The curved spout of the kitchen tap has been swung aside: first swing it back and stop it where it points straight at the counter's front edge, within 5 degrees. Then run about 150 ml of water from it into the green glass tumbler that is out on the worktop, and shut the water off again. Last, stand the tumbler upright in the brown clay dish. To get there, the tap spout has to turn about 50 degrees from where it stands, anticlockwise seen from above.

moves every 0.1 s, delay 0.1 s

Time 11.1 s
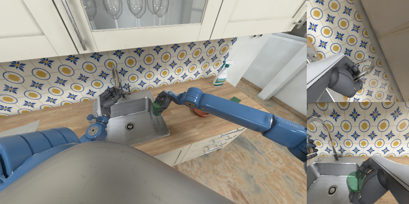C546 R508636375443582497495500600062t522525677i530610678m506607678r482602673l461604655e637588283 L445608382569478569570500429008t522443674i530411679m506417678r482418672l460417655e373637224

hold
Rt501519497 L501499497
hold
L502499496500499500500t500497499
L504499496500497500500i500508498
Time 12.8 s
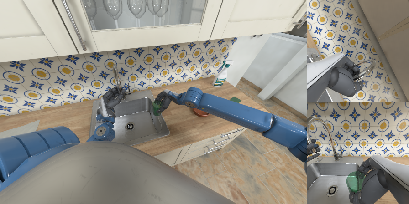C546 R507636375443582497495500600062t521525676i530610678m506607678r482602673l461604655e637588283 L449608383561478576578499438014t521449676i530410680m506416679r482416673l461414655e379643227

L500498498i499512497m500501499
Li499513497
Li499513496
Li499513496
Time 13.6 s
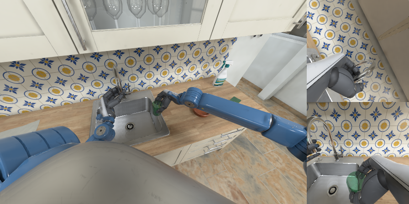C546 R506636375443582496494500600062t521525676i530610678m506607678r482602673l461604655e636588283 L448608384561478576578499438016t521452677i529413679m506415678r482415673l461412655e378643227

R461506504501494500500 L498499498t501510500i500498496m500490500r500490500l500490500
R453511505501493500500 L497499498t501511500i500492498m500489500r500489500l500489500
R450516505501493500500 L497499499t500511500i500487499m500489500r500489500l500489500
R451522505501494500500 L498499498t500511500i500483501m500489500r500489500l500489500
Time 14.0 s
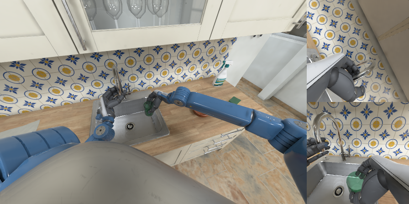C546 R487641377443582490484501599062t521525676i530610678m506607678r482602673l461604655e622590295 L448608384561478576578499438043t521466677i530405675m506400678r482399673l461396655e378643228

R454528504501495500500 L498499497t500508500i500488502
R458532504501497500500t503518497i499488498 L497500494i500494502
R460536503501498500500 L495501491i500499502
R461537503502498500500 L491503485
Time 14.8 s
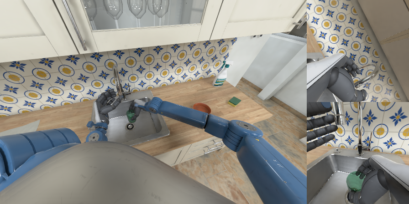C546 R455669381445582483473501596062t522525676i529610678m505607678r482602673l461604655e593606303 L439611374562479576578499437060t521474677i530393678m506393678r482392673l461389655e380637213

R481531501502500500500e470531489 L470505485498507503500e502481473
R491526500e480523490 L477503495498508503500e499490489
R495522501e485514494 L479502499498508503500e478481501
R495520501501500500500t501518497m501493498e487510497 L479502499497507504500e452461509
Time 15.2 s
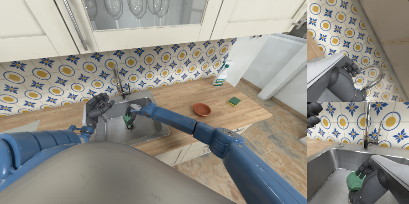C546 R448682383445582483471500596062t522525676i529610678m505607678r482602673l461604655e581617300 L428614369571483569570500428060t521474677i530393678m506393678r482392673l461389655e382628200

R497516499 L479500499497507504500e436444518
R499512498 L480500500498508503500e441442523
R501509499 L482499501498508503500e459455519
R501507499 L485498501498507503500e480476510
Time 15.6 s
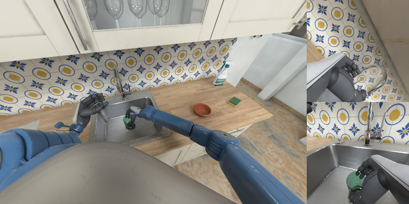C546 R447690383445582483471500596062t522525676i529610678m506607678r482602673l461604655e577621298 L419615369580491560560501420060t521474677i530393678m506393678r482392673l461389655e356603207

R501504499 L488499500498505502500e495494502
R501502498 L489500499499504501500e500501500
R501501499e495505498 L488500500499504501500e501503500
R500501499e495505497 L488499500499504502500e500502502
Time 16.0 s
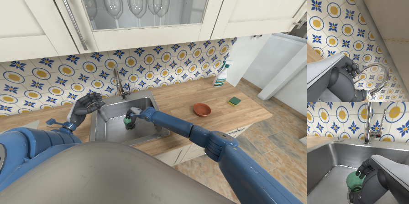C546 R447692383445582484471500596062t522525676i529610678m506607678r482602673l461604655e576622298 L415615370584494554554501416060t521474677i530393678m506393678r482392673l461389655e354600208

R500501499e495504498 L489499500498504502500e500502502
Re496503499 L489498500498505502500e499502503
R501499498 L487499501499505503500e499503505
L488501500498505503500e498502505
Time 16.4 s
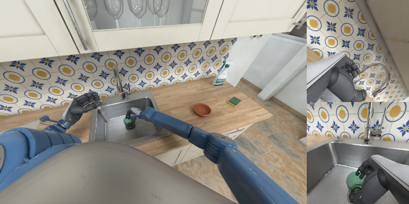C546 R447693383445582484471500596062t522525676i529610678m506607678r482602673l461604655e576623297 L410615370588498548548500412060t521474677i530393678m506393678r482392673l461389655e354600208

L493500499e499502504
R500499499
hold
Rt500519497
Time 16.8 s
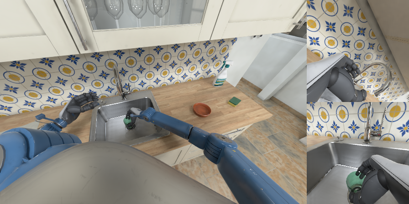C546 R447693383445582484471500596062t522525676i529609678m506607678r482602673l461604655e575624297 L408616370589500545545500411060t521474677i530393678m506393678r482392673l461389655e354601208

hold
hold
L500499498
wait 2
L500499499
hold
Rt500516498i500490499m500495499
R501498499t500507500i500496500m500498500
R501496499t500499500i500501500m500501500
R501495499r500501500l500501500
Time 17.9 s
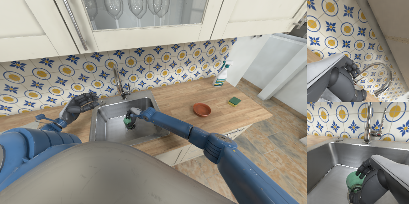C546 R447693383445582484471500596064t521523677i530610678m506608678r482602673l461604655e576624297 L408616370589500545545500411060t521474677i530393678m506393678r482392673l461389655e354601208

R501495499i500501500r500502500l500502500
R501495499t501500500m500501500
R502494499t500498500i500502500m500502500r500503500l500503500
R504489499t500494500i500505500m500507500r500507500l500507500
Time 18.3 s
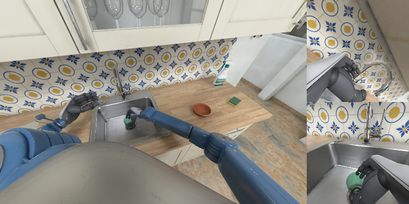C546 R447691383445582484471500596068t522522677i530612678m506609678r482604673l461607655e576623297 L408616370589500545545500411060t521474677i530393678m506393678r482392673l461389655e354601208

R507483500t500491500i500508500m500509500r500513500l501510500
R509472502t500490500i500510500m500511500r500516500l501513500
R512462503t500491500i500510500m500509500r500514500l500514500
R511455502i500505500m500506500
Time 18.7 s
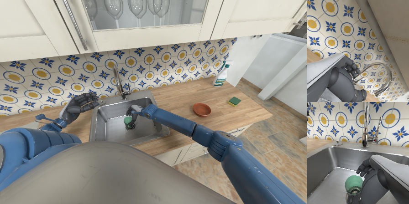C546 R451681384445582484472499596091t521511677i530623678m506622678r482622673l461624655e582619299 L408616370589500545545500411060t521474677i530393678m506393678r482392673l461389655e354601208

R509453501
R505461500l500501500
R504471500
R501483499
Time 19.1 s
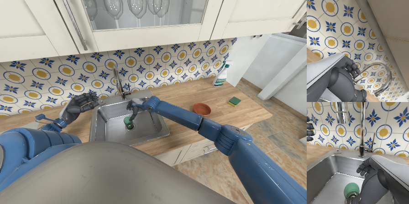C546 R453666385445582484472499596096t521508677i530625678m506624678r482625673l461627655e587613301 L408616370589500545545500411060t521474677i530393678m506393678r482392673l461389655e354601208

hold
hold
hold
hold
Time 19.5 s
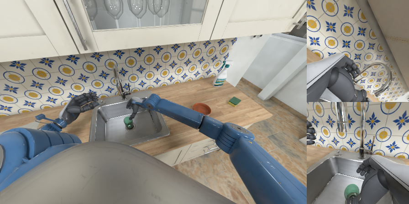C546 R453664385445582484471500596096t521508677i530625678m506624678r482625673l461628655e588611302 L408616370589500545545500411060t521474677i530393678m506393678r482392673l461389655e354601208

hold
hold
hold
R500498499
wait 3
R503494505500501502500t500503500i500499500m500497500r500497500l500496500
R506487513500503503500t500506500i500495500m500494500r500494500l500493500
R511479523499505505500t500509500i500492500m500491500r500491500l500491500
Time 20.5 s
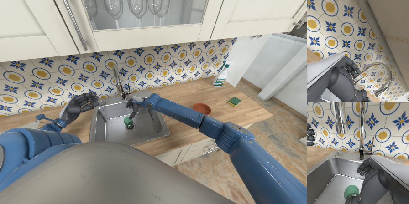C546 R454661388443581485473499596091t521510677i530623678m506621678r482622673l461623655e588610303 L408616370589500545545500411060t521474677i530393678m506393678r482392673l461389655e354601208

R513473529499506506500t500511500i500490500m500490500r500490500l500491500e501485508
R515469534499507507500t500511500i500490500m500489500r500490500l500490500e503478511
R515467535499507508500t500510500i500490500m500489500r500489500l500490500e502477511
R516467536499507508500t500509500i500490500m500489500r500489500l500490500e502473512
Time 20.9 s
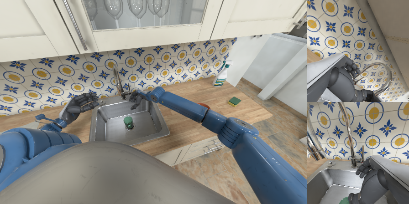C546 R459649401435575488481499598064t522524677i530610678m506607678r482609673l461610655e590603306 L408616370589500545545500411060t521474677i530393678m506393678r482392673l461389655e354601208

R516467536500508508500t500509500i500489500m500494500r500489500l500495500e500476511
R516467536500508507500t500509500i500494500m500495500r500495500l500495500e497481509
R515467536499508507500t500503500i500494500m500496500r500497500l500496500e496476510
R512467538499508508500t500503500e490478511
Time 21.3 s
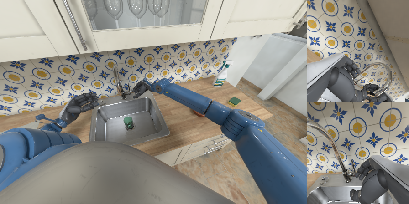C546 R465636417426567494491500600045t522534677i530600678m506599678r482599673l461602655e590593310 L408616370589500545545500411060t521474677i530393678m506393678r482392673l461389655e354601208

R506470538500508508500t500502499i500496499
R491482532500507507500t500508498i500495498m500498499
R476493523500506505500t499500500i501500500m500499500
R471503512t500502500i500499500m500499500
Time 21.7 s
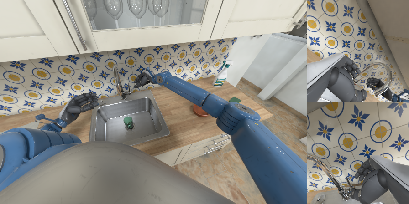C546 R462628431419559499500501600036t522538676i530595677m506597678r482598673l461601655e580589314 L407616370589500545545500411060t521474677i530393678m506393678r482392673l461389655e354601208

R476506504501503501500t500504500i500498500m500499500
R488505499t500499500i500501500m500501500
R497502497t500497501m500501500
hold
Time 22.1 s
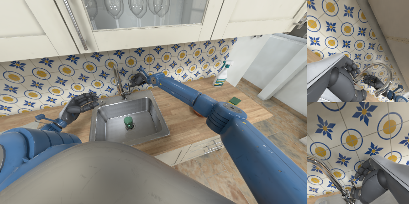C546 R456630433419558501502501600038t521537676i530596678m506597678r482598673l461601655e574590314 L408616370589500545545500411060t521474677i530393678m506393678r482392673l461389655e354601208

hold
hold
hold
R499499498
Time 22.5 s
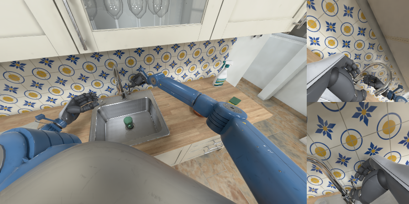C546 R456630433419558502502500600040t521536677i530597678m506597678r482598673l461601655e574590314 L408616370589500545545500411060t521474677i530393678m506393678r482392673l461389655e354601208

hold
R500498497 L501498498
R500498497
hold
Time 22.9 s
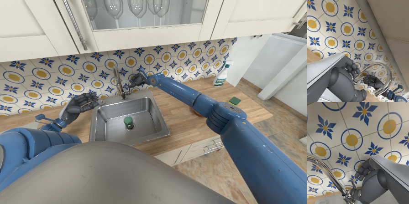C546 R455630433419559502502500600040t521536677i530597678m506597678r482598673l461601655e574590314 L408616370589500545545500411060t521474677i530393678m506393678r482392673l461389655e354601208

hold
R494503498t500504500i500498500m500497500r500496500l500496500
R487508499t500506500i500496500m500495500r500495500l500495500
R482511498t500506500m500495500r500495500l500495500
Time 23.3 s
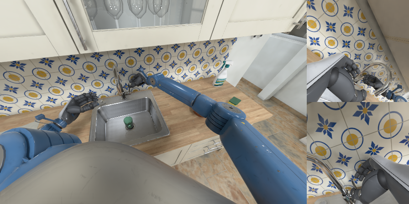C546 R452632433419558501502500600034t522539677i530595678m506595678r482595673l460597655e571591315 L408616370589500545545500411060t521474677i530393678m506393678r482392673l461389655e354601208

R485511499t500505500i500496500m500495500r500495500l500495500
R491506498t500504500i500496500m500495500r500495500l500495500
Rt500505500i500496500m500495500r500495500l501495500
Rt500505500i500496500m500495500r500495500l501495500
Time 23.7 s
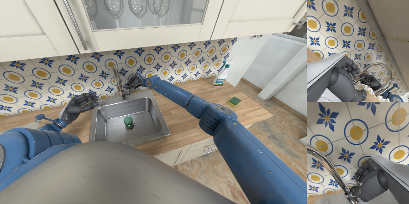C546 R449635433419558501502501600024t522544677i530590678m506589678r482589673l460592655e567592314 L408616370589500545545500411060t521474677i530393678m506393678r482392673l461389655e354601208

Rt500505500i500496500m500495500r500495500l500495500
R500498498t499505500i500496500m500495500r500495500l500495500
Rt499505500i500496501m500500499r500495500l500495500
Rt500505500i500496500m500501499r500495500l500495500
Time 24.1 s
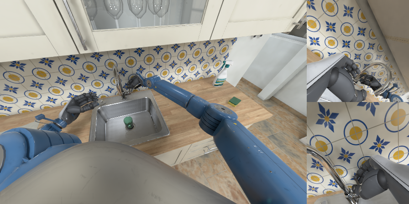C546 R449635433419558502502500600013t521551677i530585678m506585679r482583673l461585655e566592314 L408616370589500545545500411060t521474677i530393678m506393678r482392673l461389655e354601208

Rt500505500i500494500r500495500l500495500
Rt500505500i500494500r500494500l500495500
Rt500505500i500495500r500495500l500496500
Rt500502499i500498499r500501500l500501500
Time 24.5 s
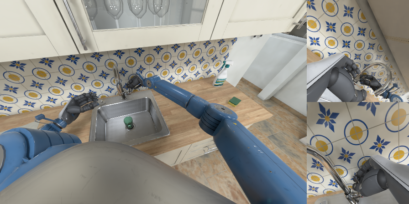C546 R448635433419558502502500600005t521557677i530580679m506587678r482575673l461578655e566592314 L408616370589500545545500411060t521474677i530393678m506393678r482392673l461389655e354601208

Rt501509496i499494497m500497499
Rt502517493i499491496m500495498
Rt502520492i499489496m500494498
R502498495t502521492i499488496m500494498
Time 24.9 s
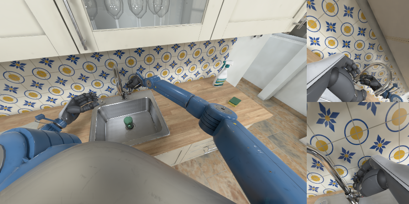C546 R448635433419559501502500600001t522559676i530578678m506586677r482578673l461580655e566592314 L408616370589500545545500411060t521474677i530393678m506393678r482392673l461389655e354601207

R504498491m500493498
R506499487i499488495
R507500485m501491497
R506500486
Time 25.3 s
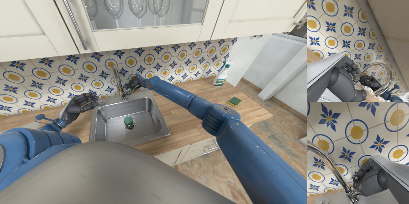C546 R449635429419559502502500600001t521561675i530577677m506588678r482578673l461581655e571593314 L408616370589500545545500411060t521474677i530393678m506393678r482392673l461389655e354601207

R506501488
R505501491i499491496m500488495
R504500494
R503500496499500500500
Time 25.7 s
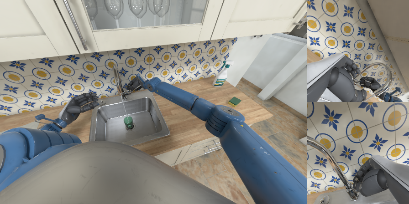C546 R450636427419559503502499600001t521560675i529576677m506590678r482578673l461581655e574594313 L408616370589500545545500411060t521474677i530393678m506393678r482392673l461389655e354601207

Rt503519492i500492497m500486495
hold
hold
R504499496
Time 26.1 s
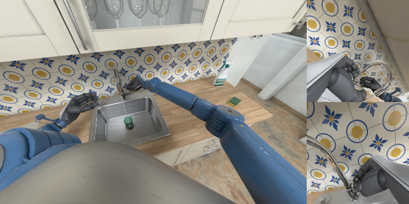C546 R450636427419559503502499600001t521560675i530576677m506590678r482578673l461581655e574594313 L408616370589500545545500411060t521474677i530393678m506393678r482392673l461389655e354601207

hold
hold
hold
hold
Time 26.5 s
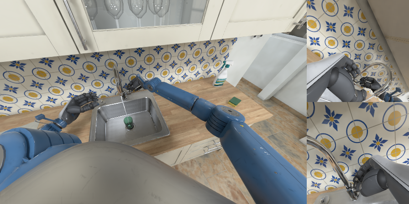C546 R450636427419559503502499600001t521561675i530576677m506590678r482578673l461581655e574594313 L408616370589500545545500411060t521474677i530393678m506393678r482392673l461389655e354601207

hold
hold
hold
Rt504519493i499493498m500485494
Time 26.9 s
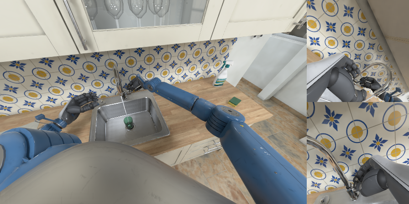C546 R450636427419559503502499600001t521561675i530576677m506590678r482578673l461581655e574594313 L408616370589500545545500411060t521474677i530393678m506393678r482392673l461389655e354601207

hold
hold
hold
hold
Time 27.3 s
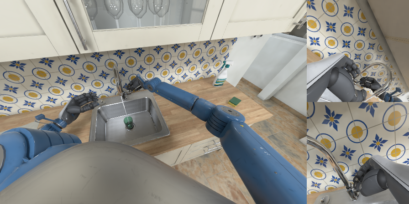C546 R450636427419558503502499600001t521560676i530576677m505590678r482578673l461581655e574594313 L408616370589500545545500411060t521474677i530393678m506393678r482392673l461389655e354601207

hold
hold
hold
hold
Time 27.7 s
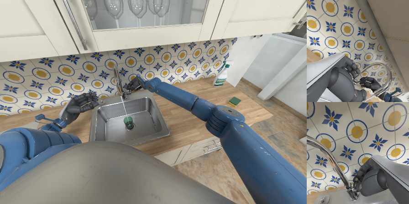C546 R450636427419558503502499600001t521560676i530576677m505590678r482578673l461581655e574594313 L408616370589500545545500411060t521474677i530393678m506393678r482392673l461389655e354601207

hold
hold
hold
hold
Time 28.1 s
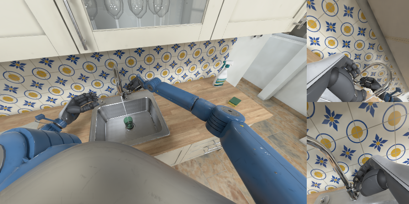C546 R450636427419558503502499600001t521560676i530576677m505590678r482578673l461581655e574594313 L408616370589500545545500411060t521474677i530393678m506393678r482392673l461389655e354601207

Ri499494497m501484493
hold
hold
hold
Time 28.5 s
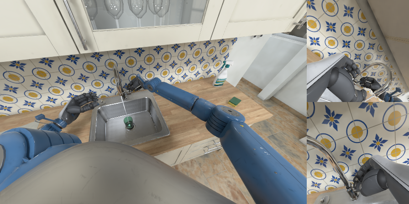C546 R450636427419558503502499600001t521561675i529576677m506590678r482578673l461581655e574594313 L408616370589500545545500411060t521474677i530393678m506393678r482392673l461389655e354601207

hold
hold
hold
hold
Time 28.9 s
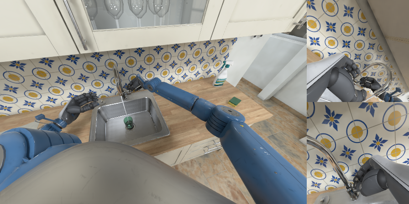C546 R450636427419559503502499600001t521561675i529576677m506590678r482578673l461581655e574594313 L408616370589500545545500411060t521474677i530393678m506393678r482392673l461389655e354601207

hold
hold
hold
hold
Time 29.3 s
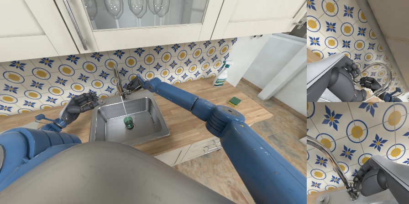C546 R450636427419559503502499600001t521561675i529576677m506590678r482578673l461581655e574594313 L408616370589500545545500411060t521474677i530393678m506393678r482392673l461389655e354601207

hold
hold
hold
Rt504518493i500494499m501483493
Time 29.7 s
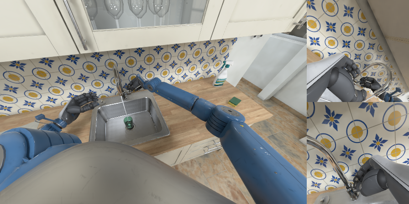C546 R450636427419559503502499600001t521561675i529576677m506590678r482578673l461581655e574594313 L408616370589500545545500411060t521474677i530393678m506393678r482392673l461389655e354601207

hold
hold
R503499499
R502498501
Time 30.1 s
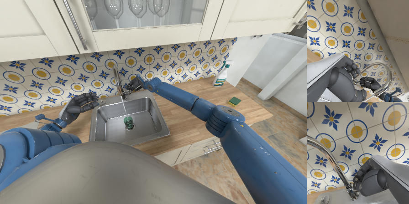C546 R450636427419558502502499600001t521560676i530576678m507590678r482578673l461581655e574594313 L408616370589500545545500411060t521474677i530393678m506393678r482392673l461389655e354601207

R500497506
R499496510
R498496513
R498497514
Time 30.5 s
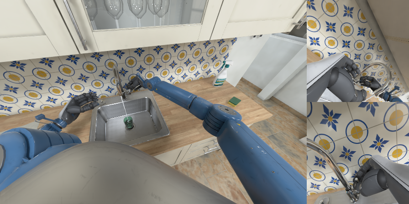C546 R448635431419558502502500600000t522559676i530575677m506586677r482578673l461581655e569592314 L408616370589500545545500411060t521474677i530393678m506393678r482392673l461389655e354601208

R498497514t502521492i499495498r500499500l500499500
R499498512i499491496m500490496
hold
R503499504m500495498
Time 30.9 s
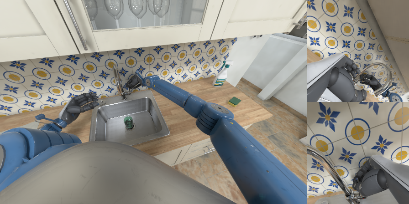C546 R447635435419559501502500600000t523558676i529573676m506579674r482577673l461580655e563592315 L408616370589500545545500411060t521474677i530393678m506393678r482392673l461389655e354601208

hold
hold
R506498497
R508498491
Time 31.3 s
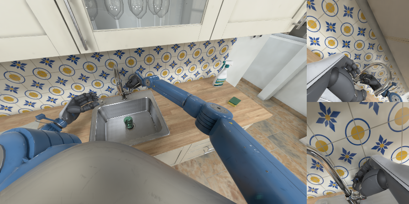C546 R447635435419559502502500600000t523558676i529573676m506579674r482577673l461580655e562592316 L408616371589500545545500411060t521474677i530393678m506393678r482392673l461389655e354601209

R509499487t501523491
R510499484t501522491i499491496m500494498
R510500482t501520492m500491497
R510502483m500489496 L501498497
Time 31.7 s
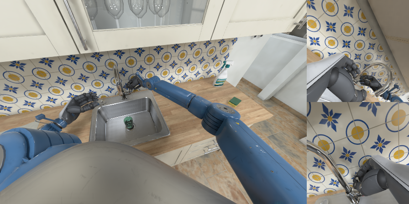C546 R448635430419558503503499600000t522561676i529575677m506586677r482577673l461580655e569592314 L408616370589500545545500411060t521474677i530393678m506393678r482392673l461389655e354601207

R508502488m500488495
R507502493t503520492
R505501498
R504500502
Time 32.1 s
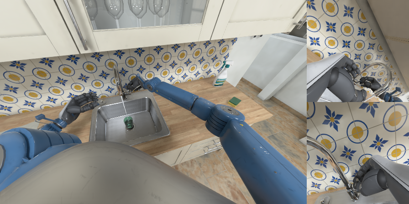C546 R449635427419558503502498600000t522560676i529574676m506589678r482577673l461580655e574593313 L408616370589500545545500411060t521474677i530393678m506393678r482392673l461389655e354601208

R502498507
R501497511
R500498514
R500499514
